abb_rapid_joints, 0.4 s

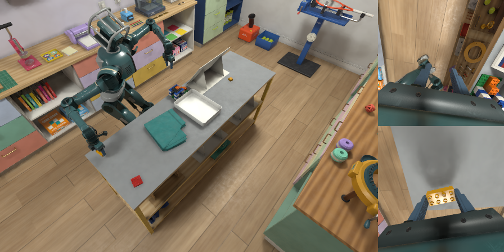R joints 103 145 -100 102 -101 89 76, 28 -643 860, 1 -2 -100, 88 -47 2, 62. L joints 105 63 -110 120 93 -81 107, 385 259 909, 0 -1 -100, 78 -63 0, 48. Torso joints 355. Base. Camera 677 -1327 2114, -4 60 -80, 100 7 1
T_ROB_R: MoveAbsJ [103.2,144.7,-100.0,101.8,-101.2,88.8,76.1], vmax, fine, tool0;
T_ROB_R: g_MoveTo 62.4;
T_ROB_L: MoveAbsJ [104.5,62.8,-109.8,120.4,92.7,-80.6,107.4], vmax, fine, tool0;
T_ROB_L: g_MoveTo 47.7;
Set_torso [355.3];
Set_base [0.0,0.0,0.0];

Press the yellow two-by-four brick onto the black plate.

T_ROB_R: MoveAbsJ [102.9,140.3,-101.0,119.2,-99.8,91.7,73.0], vmax, fine, tool0;
T_ROB_R: g_MoveTo 54.2;
Set_base [0.0,0.1,0.0];
